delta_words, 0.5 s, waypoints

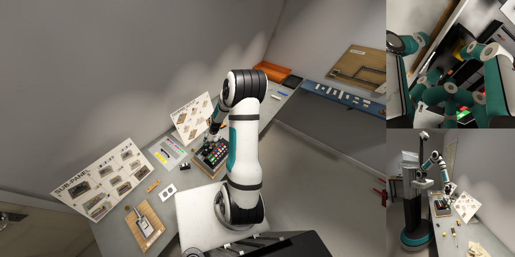R 130 812 520, -2 100 -1, 46 0 -89, 54, tips 0 -59 147, 33 -11 147, -12 -17 93, -15 20 148, -24 -7 147. Base. Camera 921, 0 77 64, 100 0 0

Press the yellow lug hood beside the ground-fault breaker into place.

R left 3 down 31 near 6 tipaway 1 ccw 1 tipright 1 close 1t500500500i499500500m500500500r501499499l500500500 B500500500
